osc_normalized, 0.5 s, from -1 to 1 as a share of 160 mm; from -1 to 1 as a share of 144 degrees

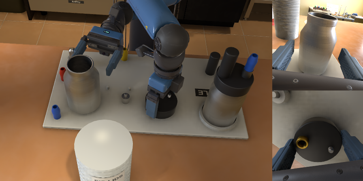R 629 74 36, 0 0 -100, -88 48 0, 94. L 583 -128 106, 96 -25 -9, -25 -97 0, 94. Camera 1193 20 736, -65 -2 -76, -9 99 5

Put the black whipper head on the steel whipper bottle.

[0.001, 0.000, -0.030, 0.000, 0.000, 0.000, -0.83, 0.000, 0.000, 0.000, 0.000, 0.000, 0.000, -1.00]
